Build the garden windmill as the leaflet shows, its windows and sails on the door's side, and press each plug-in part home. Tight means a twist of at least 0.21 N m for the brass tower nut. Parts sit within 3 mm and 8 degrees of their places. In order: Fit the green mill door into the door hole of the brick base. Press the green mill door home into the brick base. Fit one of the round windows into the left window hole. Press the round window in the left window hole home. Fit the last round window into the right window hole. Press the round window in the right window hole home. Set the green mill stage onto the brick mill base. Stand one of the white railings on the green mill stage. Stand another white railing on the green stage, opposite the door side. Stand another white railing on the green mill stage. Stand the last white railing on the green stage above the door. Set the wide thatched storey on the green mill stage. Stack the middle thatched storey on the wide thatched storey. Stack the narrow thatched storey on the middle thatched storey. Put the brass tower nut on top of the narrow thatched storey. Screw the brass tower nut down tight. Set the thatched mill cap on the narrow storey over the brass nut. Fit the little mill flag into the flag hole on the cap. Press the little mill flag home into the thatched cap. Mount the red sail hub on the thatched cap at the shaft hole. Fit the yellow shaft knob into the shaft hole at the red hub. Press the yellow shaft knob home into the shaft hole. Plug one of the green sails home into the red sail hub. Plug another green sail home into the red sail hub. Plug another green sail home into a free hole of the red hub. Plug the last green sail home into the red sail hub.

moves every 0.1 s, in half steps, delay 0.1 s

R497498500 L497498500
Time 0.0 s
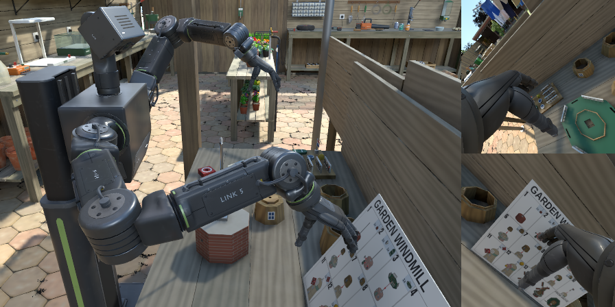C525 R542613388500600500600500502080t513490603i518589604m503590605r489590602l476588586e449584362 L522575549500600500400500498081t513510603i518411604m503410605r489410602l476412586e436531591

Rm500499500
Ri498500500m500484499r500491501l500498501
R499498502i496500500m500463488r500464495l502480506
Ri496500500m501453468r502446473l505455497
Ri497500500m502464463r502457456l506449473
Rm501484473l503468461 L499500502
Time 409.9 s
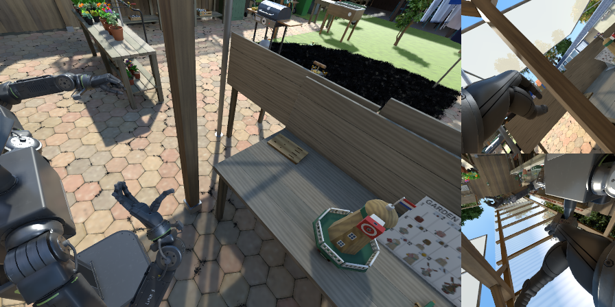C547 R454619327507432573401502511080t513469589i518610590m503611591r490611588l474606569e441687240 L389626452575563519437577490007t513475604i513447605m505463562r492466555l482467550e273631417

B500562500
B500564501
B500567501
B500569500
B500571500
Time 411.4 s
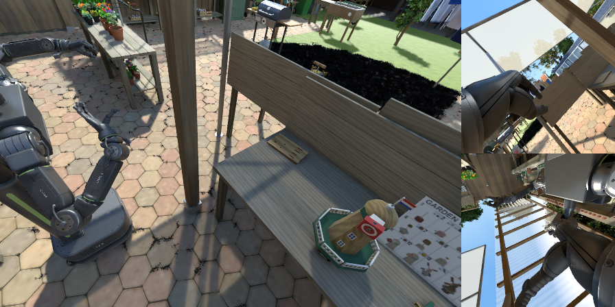C547 R384619415506432573401502510080t513469589i518610590m503611591r490611588l474606569e371687327 L319626539575563519437577490007t513475604i513447605m505463562r492466555l482467550e203631504

B500568500
B500566500
B500564500
B500561500
B500557500
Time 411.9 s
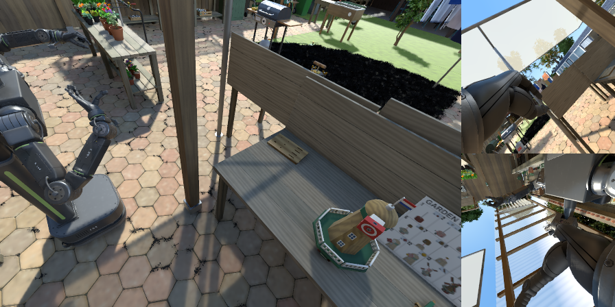C547 R362619442506432573401502510080t513469589i518610590m503611591r490611588l474606569e349687355 L296626567575563519437577490007t513475604i513447605m505463562r492466555l482467550e181631532

B500554500
B500550500
B500547500
B500543500
B500539500
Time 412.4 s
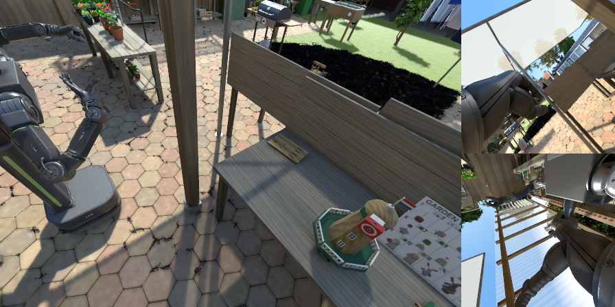C547 R344619464506432573401502510080t513469589i518610590m503611591r490611588l474606569e331687377 L278626589575563519437577490007t513475604i513447605m505463562r492466555l482467550e163631554

B500534500
B500529500
B500524500
B500519500
B500515500
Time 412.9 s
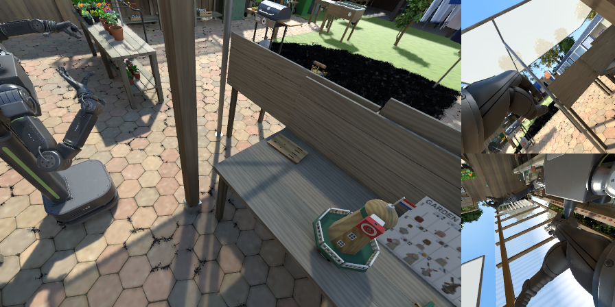C547 R333619478506432573401502510080t513469589i518610590m503611591r490611588l474606569e320688391 L268626603575563519437577490007t513475604i513447605m505463562r492466555l482467550e152631567

B500510500
B500505500
B502502500
B507504499
B514507497
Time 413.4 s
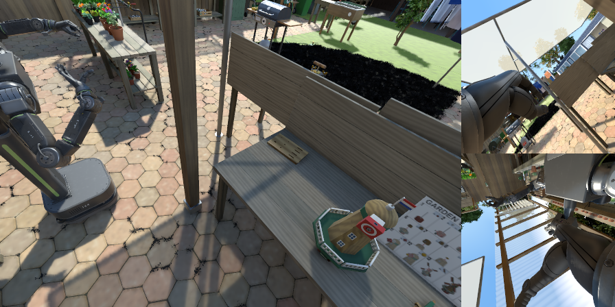C547 R330619482506432573401502510080t513469589i518610590m503611591r490611588l474606569e318687395 L265626606575563519437577490007t513475604i513447605m505463562r492466555l482467550e150631571

B522511496
B529515494
B535519493
B540521492
B546524491
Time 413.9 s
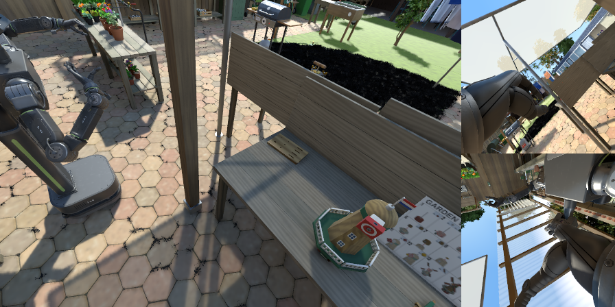C547 R336619492508432573401502512080t513469589i518610590m503611591r490611588l474606569e322687406 L273626618575563518437577491007t513475604i513447605m505463562r492466555l482467550e157631585

B551526490
B555528489
B558530488
B562532487
B564532487
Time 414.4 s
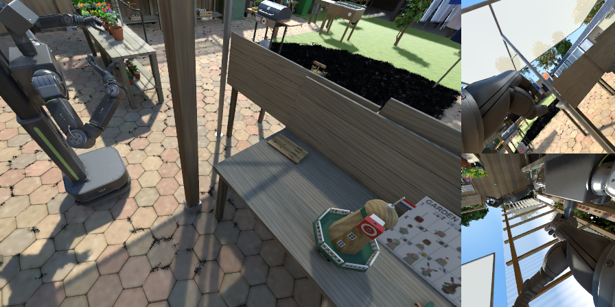C547 R350619516510432572401502516080t513469589i518610590m503611591r490611588l474606569e332687430 L291626644576563515437577493007t513475604i513447605m505463562r492466555l482467550e174631615

B565533487
B565533487
B565533487
B564533487
B562532487
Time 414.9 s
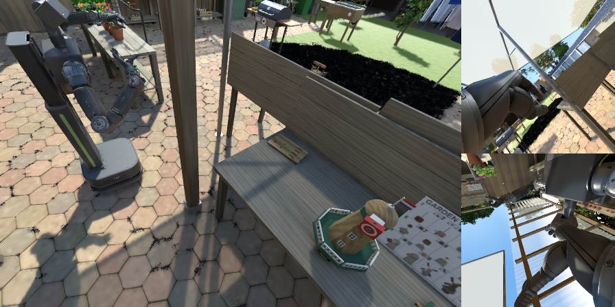C547 R368619545514432572402502520080t513469589i518610590m503611591r490611588l474606569e347687460 L316626676577563511437577496007t513475604i513447605m505463562r492466555l482467550e198631653

B560531488
B557529489
B552527490
B547524490
B542522491
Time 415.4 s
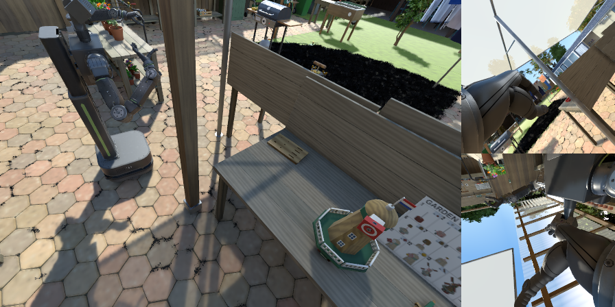C547 R386619571517432571403502525080t513469589i518610590m503611591r490611588l474606569e361687486 L340626704577563508436577499007t513475604i513447605m505463562r492466555l482467550e220631685

B537519493
B531516494
B524513495
B517509496
B510505498
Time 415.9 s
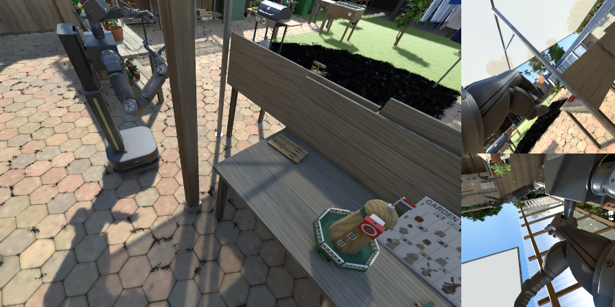C547 R397619586519432571404502527080t513469589i518610590m503611591r490611588l474606569e369688502 L354626720577563506436577501007t513475604i513447605m505463562r492466555l482467550e234631704

B505502499
B503501496
B506500489
B511500481
B516501474
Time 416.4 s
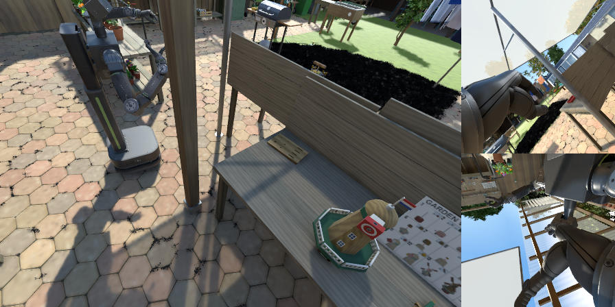C547 R399619586520432570404502529080t513469589i518610590m503611591r490611588l474606569e370688503 L358625721577563504437577502007t513475604i513447605m505463562r492466555l482467550e239631708

B520502467
B524502460
B528501454
B532501448
B535501442
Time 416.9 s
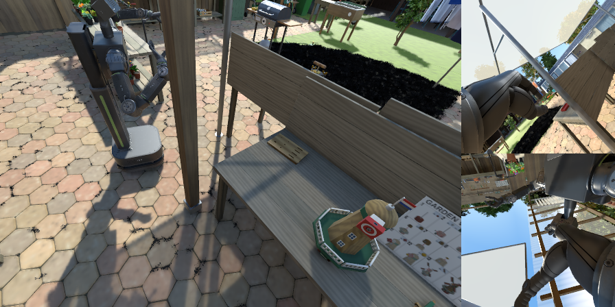C547 R407619578529432567409502541080t513469589i518610590m503611591r490611588l474606569e368687500 L384626717577563494437577510007t513475604i513447605m505463562r492466555l482467550e264631720

B538501437
B541501432
B544501428
B546501424
B547501420
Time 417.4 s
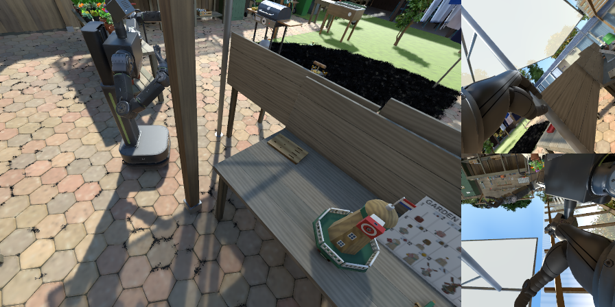C547 R419619561544432559421502561080t513469589i518610590m503611591r490611588l474606569e362687494 L429626702574563476441577524007t513475604i513447605m505463562r492466555l482467550e313631733

B549501417
B551500416
B552500415
B552500414
B552501413
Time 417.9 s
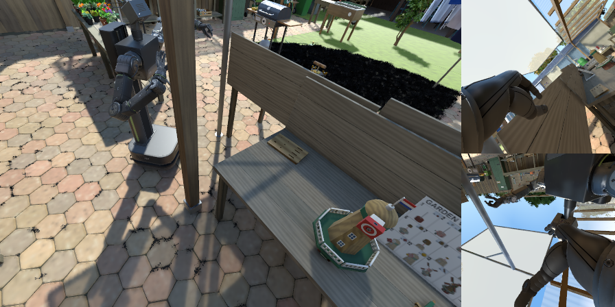C547 R428619536559432543443502582080t513469589i518610590m503611591r490611588l474606569e353687489 L480626667563563455451577541007t513475604i513447605m505463562r492466555l482467550e378631731

B552501414
B551501415
B550500416
B549500418
B547501422
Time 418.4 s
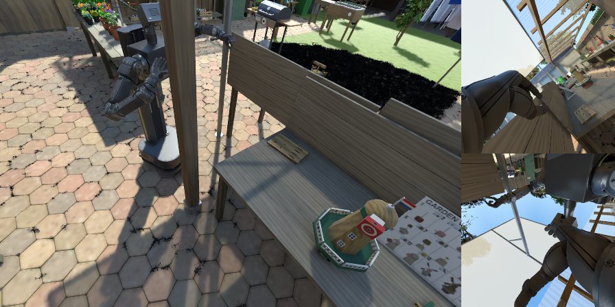C547 R428619508570432522472502596080t513469589i518610590m503611591r490611588l474606569e342687487 L518626616546563438466577554007t513475604i513447605m505463562r492466555l482467550e442631709

B545501426
B543501429
B540501433
B537501438
B534501444
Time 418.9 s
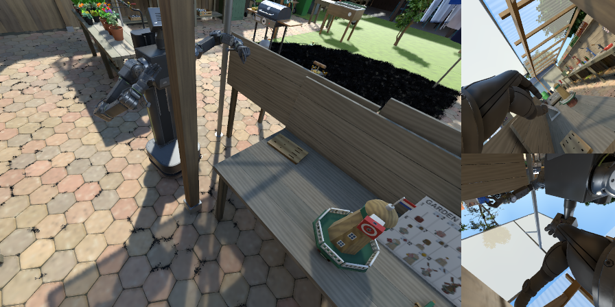C547 R421619485573432502498502600080t513469589i518610590m503611591r490611588l474606569e333687488 L537626565528563428482577561007t513475604i513447605m505463562r492466555l482467550e489631675

B530501450
B526501456
B522501463
B519502470
B514501476
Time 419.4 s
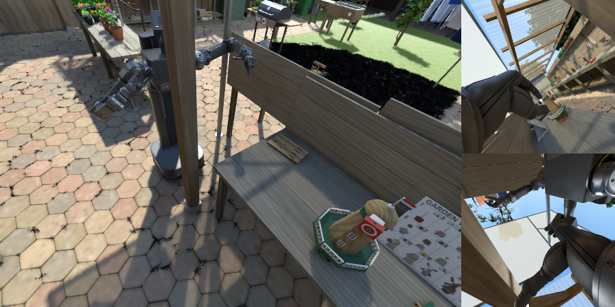C547 R413619471572432489516502599080t513469589i518610590m503611591r490611588l474606569e327687490 L542626529514563424493577563007t513475604i513447605m505463562r492466555l482467550e513631647

B510501483
B505500491
hold
hold
hold
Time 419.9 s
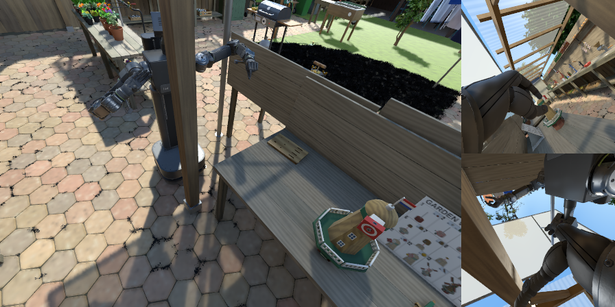C547 R411619468572432485522502598080t513469589i518610590m503611591r490611588l474606569e326688490 L542626518510563423497577563007t513475604i513447605m505463562r492466555l482467550e520631637

hold
hold
hold
hold
R496504502 L496502502
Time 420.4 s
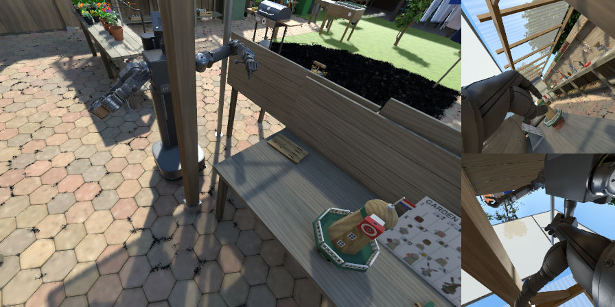C547 R411619468572432486521502598080t513469589i518610590m503611591r490611588l474606569e326687490 L542626519510563423497577563007t513475604i513447605m505463562r492466555l482467550e520631637

R498512502e500514500 L498512502e500514500
R498524502e500526500 L498524502e500526500
R498534502e500538498 L498536502e500540500
R498544502e500546498 L498544502e500546500
R498554502e500554502 L498554502e500554500
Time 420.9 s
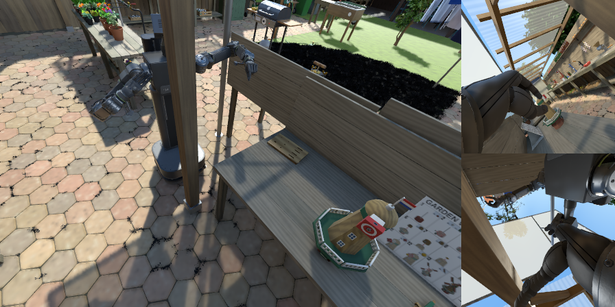C547 R411623468572432485521502598080t513469589i518610590m503611591r490611588l474606569e326691490 L542629519510563423497577563007t513475604i513447605m505463562r492466555l482467550e520634637

R498564502e501560506 L498562502e500558502
R498564502e501560506 L498562502e500558502
R498560502e500556502 L498558502e500556500
R498554502e500554500 L498554502e500554500
R498552502e500552500 L498552502e500554500
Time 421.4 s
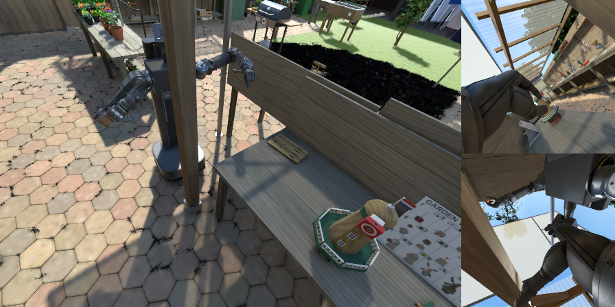C547 R411635468572432486522502598080t513469589i518610590m503611591r490611588l474606569e326703491 L542642519510563423497577563007t513475604i513447605m505463562r492466555l482467550e520646638

R498550502e500552500 L498550502e500552500
R498552502e500552500 L498552502e500552500
R498550500e500552498 L498550502e500552500
R498554500e500554500 L498552502e500554500
R498552502e500552500 L498550502e500552500
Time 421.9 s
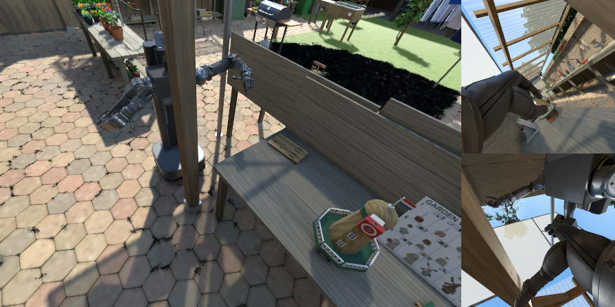C547 R411646468572432486521502598080t513469589i518610590m503611591r490611588l474606569e326714491 L542653519510563423497577563007t513475604i513447605m505463562r492466555l482467550e520657638

R498550502e500552500 L498550502e500552500
R498548502e500550498 L498548502e500550500
R498552502e500552500 L498552502e500552500
R498552502e500552500 L498552500e500552500
R498554502e500554500 L498552500e500554500
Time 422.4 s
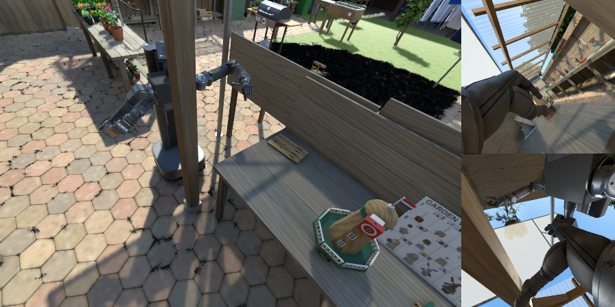C547 R411657468572432486521502598080t513469589i518610590m503611591r490611588l474606569e326725491 L542664519510563423497577563007t513475604i513447605m505463562r492466555l482467550e520668638

R498552502e500554500 L498552502e500554500
R498550500e500552498 L498550502e500554500
R498550500e500552498 L498550502e500552500
R498552502e500554500 L498552502e500554500
R498554502e500554500 L498554502e500554500
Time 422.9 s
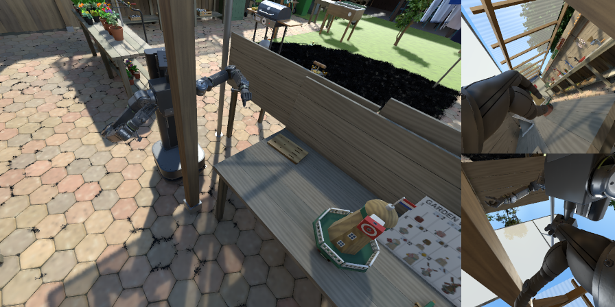C547 R411668468572432486521502598080t513469589i518610590m503611591r490611588l474606569e326736491 L542675519510563423497577563007t513475604i513447605m505463562r492466555l482467550e520679638

R498554502e500554500 L498552502e500554500
R498552502e500554500 L498552502e500554500
R498552502e500554500 L498552500e500554500
R498550502e500552498 L500550500e500554500
R498546500e500550496 L498546500e502552498
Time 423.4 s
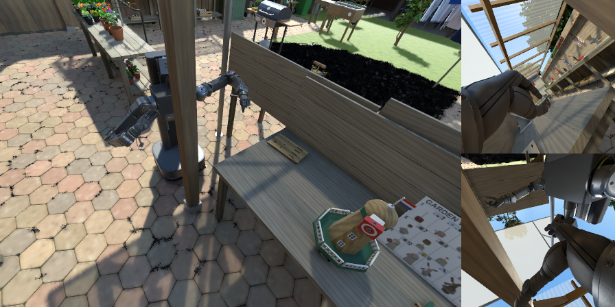C547 R410680468572432485521502598080t513469589i518610590m503611591r490611588l474606569e326747491 L542686519510563423497577563007t513475604i513447605m505463562r492466555l482467550e520690638

R498538500e501544492 L498538502e500548498
R498528500e501532494 L498526502e500536500
L498514502
R500506502
hold
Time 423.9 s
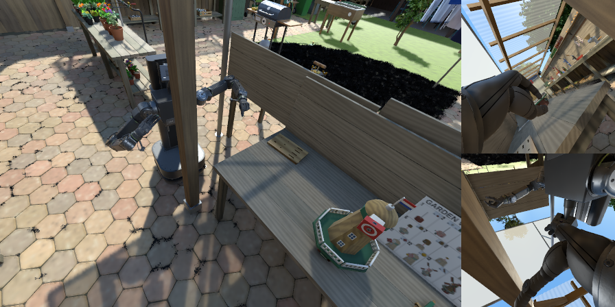C547 R410687468572432486521502598080t513469589i518610590m503611591r490611588l474606569e326756490 L542694519510563423497577563007t513475604i513447605m505463562r492466555l482467550e520699637

hold
hold
hold
hold
R498506502e500506500 L500504502e500506500
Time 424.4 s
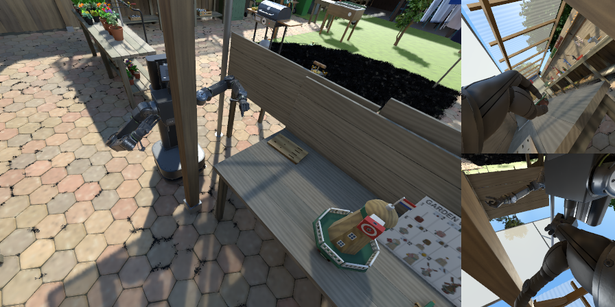C547 R411687468572432486521502598080t513469589i518610590m503611591r490611588l474606569e326756490 L542694519510563423497577563007t513475604i513447605m505463562r492466555l482467550e520699637

R498514502e500516500 L500514502e500514500
R498524502e500526500 L498524502e500526500
R498534502e500536500 L498534500e500536500
R498544500e500546500 L498544500e500546500
R498556500e500554502 L498556500e500554500
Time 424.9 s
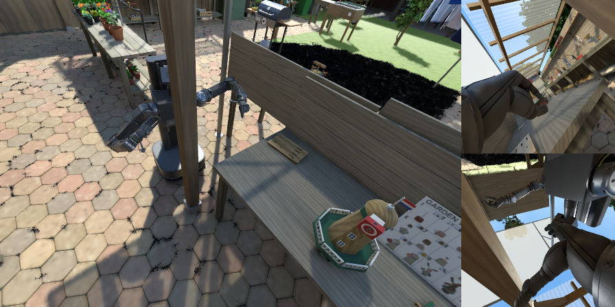C547 R411691468572432486521502598080t513469589i518610590m503611591r490611588l474606569e326759490 L542698519510563423497577563007t513475604i513447605m505463562r492466555l482467550e520703637

R498564500e501560506 L498564502e500558502
R498562502e501558506 L498560502e500556502
R498556502e500554504 L498554502e500554500
R498552502e500552500 L498552502e500550500
R498552502e500552500 L498552502e500552500
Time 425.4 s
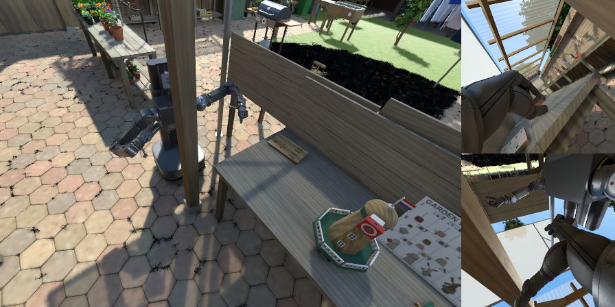C547 R410703468572432485521502598080t513469589i518610590m503611591r490611588l474606569e326771491 L542710519510563423497577563007t513475604i513447605m505463562r492466555l482467550e520714638

R498550502e500552498 L500550502e500552500
R498552502e500552498 L500552502e500554500
R500554500e500554500 L500554500e500556500
R500554500e500554500 L498552500e500554500
R498554500e500554500 L498554500e500554500
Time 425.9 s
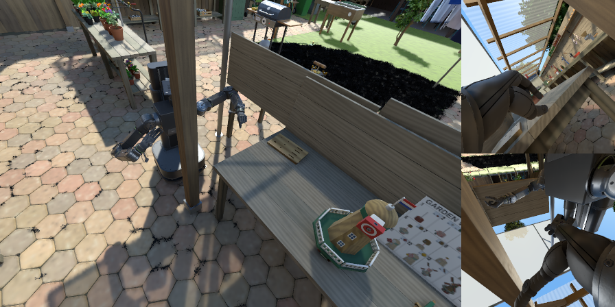C547 R410714468572432486521502598080t513469589i518610590m503611591r490611588l474606569e326782491 L542721519510563423497577563007t513475604i513447605m505463562r492466555l482467550e520725638

R498552502e500554500 L498552502e500554500
R498550502e500552500 L498550502e500554500
R500548502e500550500 L498548502e500552500
R498548502e500550500 L498548502e500548500
R498552500e500552500 L498550500e500550500
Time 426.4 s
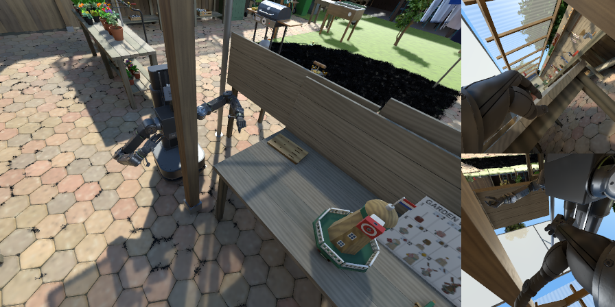C547 R411725468572432485521502598080t513469589i518610590m503611591r490611588l474606569e326793491 L542732519510563423497577563007t513475604i513447605m505463562r492466555l482467550e520736638

R498554500e500554500 L500552500e500552500
R498554500e500554500 L500554500e500554500
R500554502e500554500 L500554502e500554500
R500552502e500552500 L498552502e500554500
R500550502e500552500 L498548502e500552500
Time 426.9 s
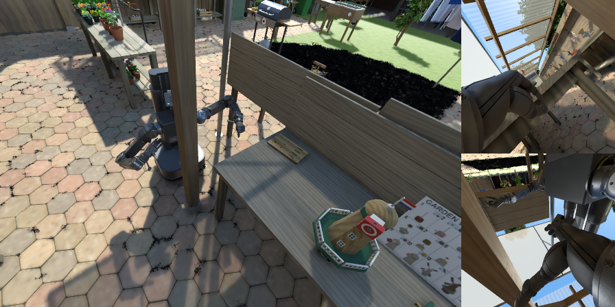C547 R410737468572432486521502598080t513469589i518610590m503611591r490611588l474606569e326804491 L542744519510563423497577563007t513475604i513447605m505463562r492466555l482467550e520747637

R498548500e500550500 L498548502e500552500
R498548500e500550500 L498548500e500550500
R498548500e500550500 L498550500e500550500
R498550502e500550500 L498548500e500550500
R498548502e500550498 L500546502e500550500
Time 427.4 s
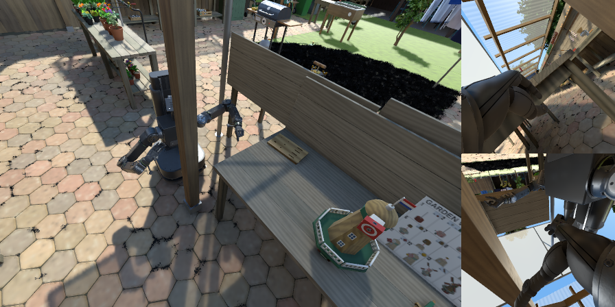C547 R410747468572432486521502598080t513469589i518610590m503611591r490611588l474606569e326815491 L542754519510563423497577563007t513475604i513447605m505463562r492466555l482467550e520758638

R500542502e499548494 L500540502e500550498
R500532500e499538492 L500532502e500542498
R500520500e499526494 L498520500e500528498
L498510500
R498504502
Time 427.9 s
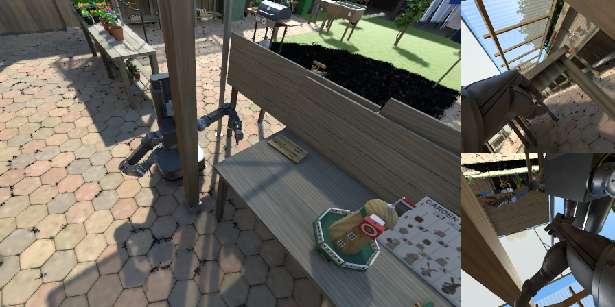C547 R411755468572432486521502598080t513469589i518610590m503611591r490611588l474606569e326824490 L542762519510563423497577563007t513475604i513447605m505463562r492466555l482467550e520767637

hold
hold
hold
hold
hold
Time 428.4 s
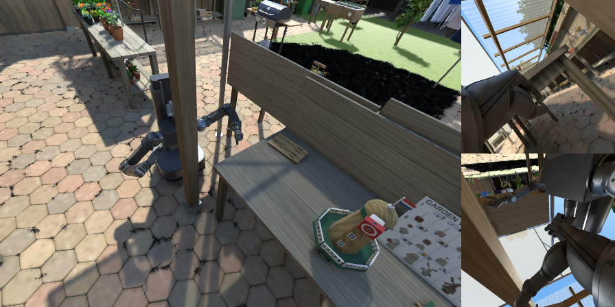C547 R410756468572432486521502598080t513469589i518610590m503611591r490611588l474606569e326824490 L542763519510563423497577563007t513475604i513447605m505463562r492466555l482467550e520768637

hold
hold
L501526512507506495500t500504500i499496500
L503554526515514488500t500509500i499491500
L504586538522522481500t500511500i500489500
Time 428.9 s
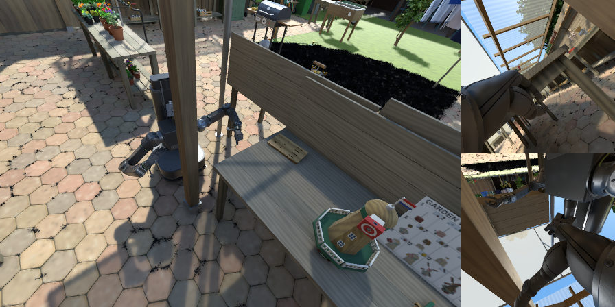C547 R410756468572432486521502598080t513469589i518610590m503611591r490611588l474606569e326824490 L542764519510564424497577564008t512475604i513446605m505463562r492466555l482467550e520769637

L503606546528528477500
L504618550532530476500
L504622554533532474500
L506624554533532474500
L506624554533532474500
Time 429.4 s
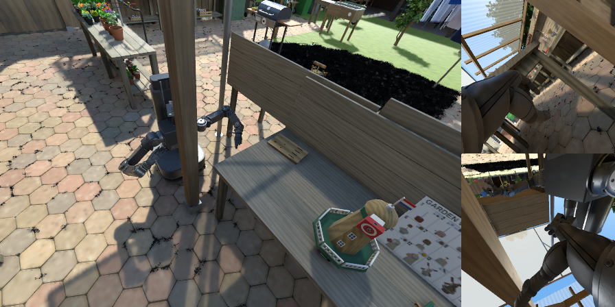C547 R410756468572432486521502598080t513469589i518610590m503611591r490611588l474606569e326824490 L543786528508576435521562576024t512486604i513435605m505463562r492466555l482467550e518777641

L504624554535530474500
L504624554535530474500
L504624554535530474500
L504624554533530474500
L504624554533530474500
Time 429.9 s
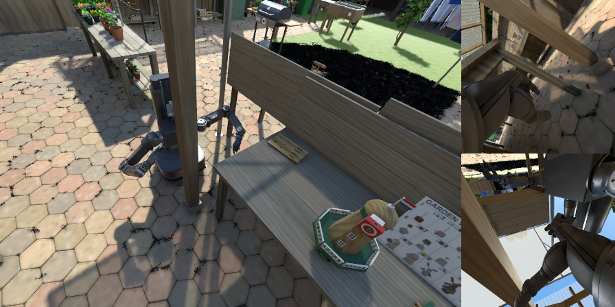C547 R410756468572432486521502598080t513469589i518610590m503611591r490611588l474606569e326824490 L544812540511588453548537580024t512486604i513435605m505463562r492466555l482467550e517778642

L504624554533530474500
L504626552535532474500
L504626552535532474500
L502626552535530474500
L502624554533530474500
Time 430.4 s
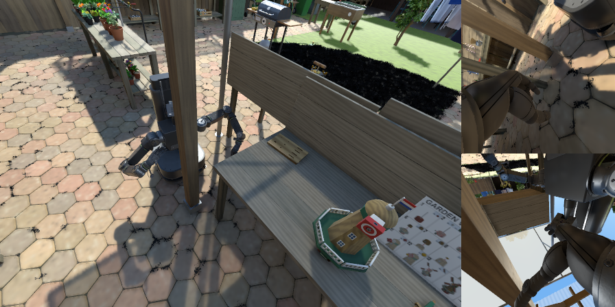C547 R410756468572432486521502598080t513469589i518610590m503611591r490611588l474606569e326824490 L545839552520594471570507571024t512486604i513435605m505463562r492466555l482467550e519777639

L502624554533530474500
L502624552533530474500
L502626552533530474500
L502626552533530474500
L502626554533532474500
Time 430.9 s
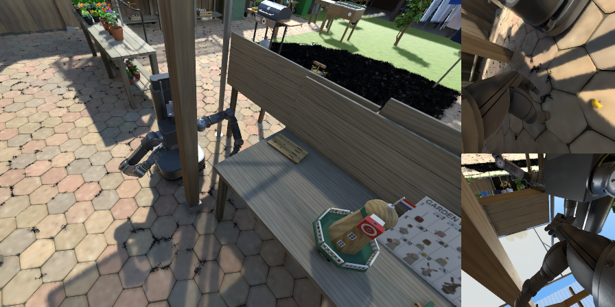C547 R410756468572432486521502598080t513469589i518610590m503611591r490611588l474606569e326824490 L547866563533594488582478553024t512486604i513435605m505463562r492466555l482467550e525779633

L502622552533530474500
L501608546530526477500
L502588538524522481500
L501554524515514488500
hold
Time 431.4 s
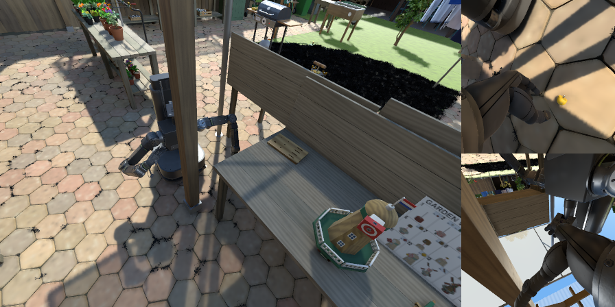C547 R410756468572432486521502598080t513469589i518610590m503611591r490611588l474606569e326824490 L548890574547588500585455528024t512486604i513435605m505463562r492466555l482467550e531786624

hold
L500500500
hold
hold
hold
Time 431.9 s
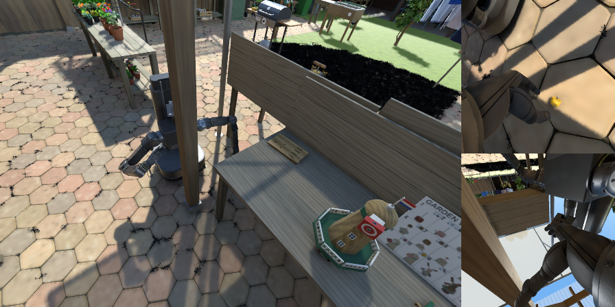C547 R410756468572432486521502598080t513469589i518610590m503611591r490611588l474606569e326825490 L548894575549587502584452524024t512486604i513435605m505463562r492466555l482467550e531788622

hold
L502498498
hold
hold
hold
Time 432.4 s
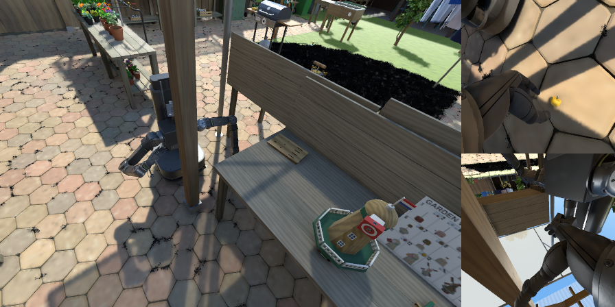C547 R410756468572432486521502598080t513469589i518610590m503611591r490611588l474606569e326825490 L548894575549587502584452524024t512486604i513435605m505463562r492466555l482467550e532788622

hold
hold
hold
hold
hold
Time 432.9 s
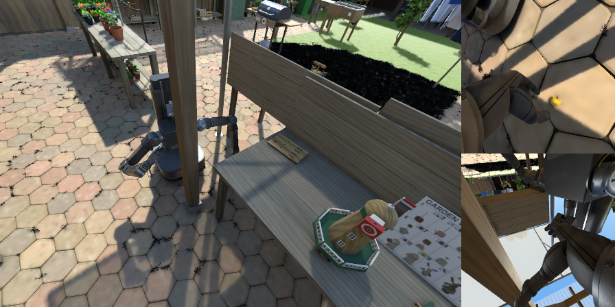C547 R410756468572432486521502598080t513469589i518610590m503611591r490611588l474606569e326825490 L548894575549587502584452524024t512486604i513435605m505463562r492466555l482467550e532788622

hold
hold
hold
hold
hold
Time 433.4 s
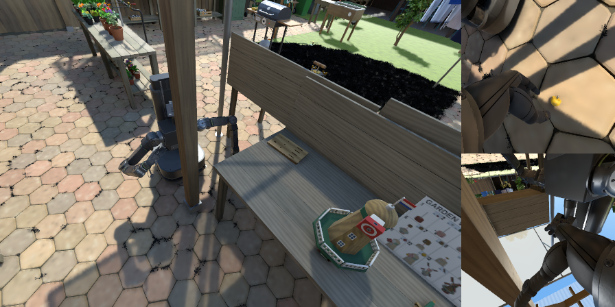C547 R410756468572432486521502598080t513469589i518610590m503611591r490611588l474606569e326825490 L548894575549587502584452524024t512486604i513435605m505463562r492466555l482467550e532788622

hold
L500480502493492491500
L500458504486484481500
L498440504477476472500
L498436504471472471500
